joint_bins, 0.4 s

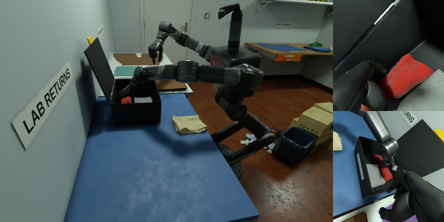R joints 116 64 -81 114 102 -72 8, 459 -212 242, 0 0 -100, 71 70 0, 24, tips 15 20 124, 15 74 126, 7 43 74, -10 40 66, -22 39 60. L joints 107 3 -116 61 75 -56 66, 668 -4 31, -3 8 -100, -100 4 4, 53, tips 16 -15 125, 21 -83 125, 4 -82 125, -13 -81 122, -28 -79 109. Torso joints 190. Base. Camera 621 927 577, -18 -83 -53, -98 18 5

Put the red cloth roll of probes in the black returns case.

128 128 128 128 128 128 128 63 128 128 128 128 128 128 128 128 128 128 128 128 128 128 128 128 134 125 146 98 137 159 101 128 128 128 128 128 128 128 128 128 128 128 128 128 128 128 128 128 128 128
